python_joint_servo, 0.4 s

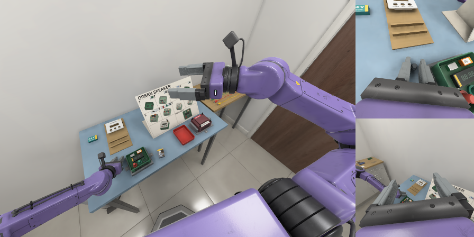R joints 163 87 51 138 106 37 -14, 419 -131 512, 59 78 -21, 81 -57 14, 94. L joints 66 63 73 119 -15 54 77, 507 203 26, 75 -16 -64, -21 -98 0, 24. Torso joints 832. Base. Head -19 48. Camera 125 -26 697, 63 -22 -74, -33 -95 0
right.servo_j([2.848, 1.513, 0.894, 2.413, 1.845, 0.638, -0.240])
right.gripper.move(0.094)
left.servo_j([1.146, 1.102, 1.266, 2.084, -0.266, 0.935, 1.337])
left.gripper.move(0.024)
torso.move(0.832)
base.move(0.000, 0.000, 0.000)
head.move(-0.332, 0.837)

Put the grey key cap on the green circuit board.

left.servo_j([1.158, 1.111, 1.266, 2.098, -0.250, 0.940, 1.323])
left.gripper.move(0.000)
